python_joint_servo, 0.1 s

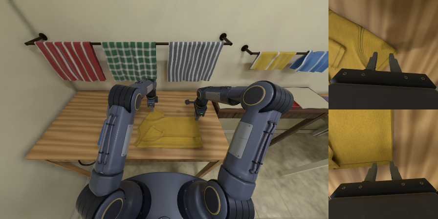R joints 2 41 2 87 -27 53 -74, 535 -231 871, 2 -1 -100, 100 0 2, 33. L joints -26 62 -27 61 4 63 99, 611 89 876, 1 0 -100, 100 -1 1, 31. Torso joints 491. Base. Head 0 49. Camera 52 -1 1502, 66 0 -75, 0 -100 0
right.servo_j([0.036, 0.723, 0.027, 1.519, -0.472, 0.931, -1.295])
right.gripper.move(0.033)
left.servo_j([-0.450, 1.077, -0.470, 1.071, 0.067, 1.102, 1.730])
left.gripper.move(0.031)
torso.move(0.491)
base.move(0.000, 0.000, 0.000)
head.move(0.000, 0.851)

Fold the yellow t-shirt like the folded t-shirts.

right.servo_j([0.049, 0.778, 0.029, 1.463, -0.467, 0.938, -1.309])
left.servo_j([-0.406, 1.162, -0.455, 0.945, 0.082, 1.142, 1.725])
head.move(-0.002, 0.851)
